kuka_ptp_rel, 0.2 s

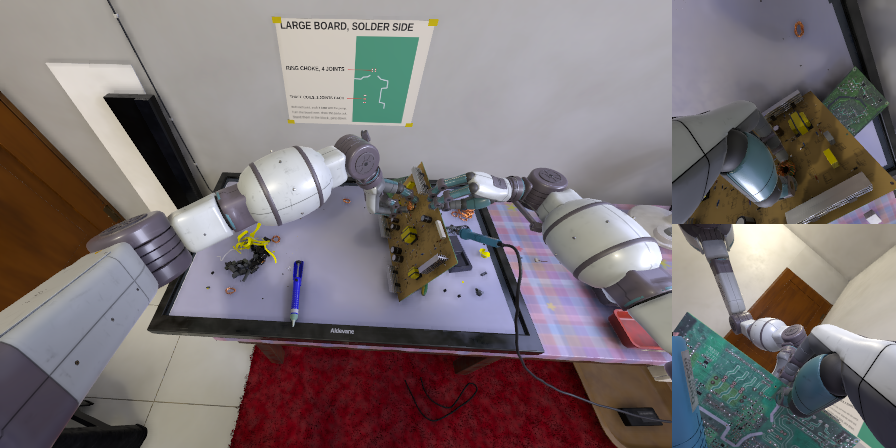R joints 60 48 -31 77 144 -79 -99, 697 -261 806, 8 80 -60, -6 60 80, 0, tips 21 51 152, 29 68 153, 6 69 153. L joints 88 18 -71 86 71 -67 151, 746 -204 752, 4 -92 -38, 0 -38 93, 13, tips 22 -34 153, 24 -80 155, 8 -55 81. Torso joints 373. Base. Head 0 52. Camera 231 0 1315, 62 0 -78, 0 -100 0

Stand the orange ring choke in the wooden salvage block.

L: PTP_REL {A1 -0.01, A2 0.11, A3 0.03, A4 0.12, A5 0.02, A6 -0.03, A7 0.00}
L: GRIP(0.0)
